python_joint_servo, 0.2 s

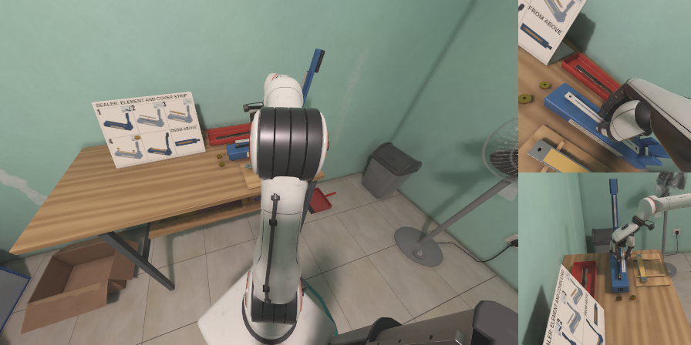R joints 46 11 92 6 52 -49, 545 -401 109, -1 0 -100, 93 -37 -1, 10, tips 21 54 177, 30 87 179, 6 84 178, -13 49 91, -27 50 83. Torso joints 344. Base. Camera 2 99 566, 54 -49 -69, -68 -73 0
arm.servo_j([0.805, 0.187, 1.606, 0.109, 0.914, -0.851])
arm.gripper.move(0.010)
arm.move_thumb(0.021, 0.054, 0.177)
arm.move_index(0.030, 0.087, 0.179)
arm.move_middle(0.006, 0.084, 0.178)
arm.move_ring(-0.013, 0.049, 0.091)
arm.move_little(-0.027, 0.050, 0.083)
torso.move(0.344)
base.move(0.000, 0.000, 0.000)

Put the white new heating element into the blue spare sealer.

arm.servo_j([0.781, 0.266, 1.512, 0.114, 0.911, -0.839])
arm.gripper.move(0.000)
arm.move_thumb(0.022, 0.074, 0.170)
arm.move_index(0.030, 0.079, 0.177)
arm.move_middle(0.006, 0.076, 0.175)
arm.move_ring(-0.013, 0.049, 0.090)
arm.move_little(-0.026, 0.051, 0.083)
